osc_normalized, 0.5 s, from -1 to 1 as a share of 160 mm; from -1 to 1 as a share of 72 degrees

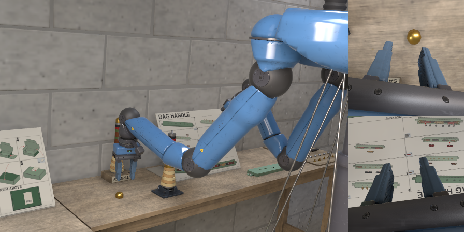R 558 -219 241, 59 0 -81, 0 100 0, 43. L 616 251 84, 7 -3 -100, 36 93 -1, 43. Base. Camera -514 1198 622, 68 -71 -20, -71 -70 8

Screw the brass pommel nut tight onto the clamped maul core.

[0.000, 0.000, 0.000, 0.000, 0.000, 0.000, 0.09, 0.039, 0.078, -0.185, 0.019, 0.046, 0.014, 0.09, 0.000, 0.000, 0.000]
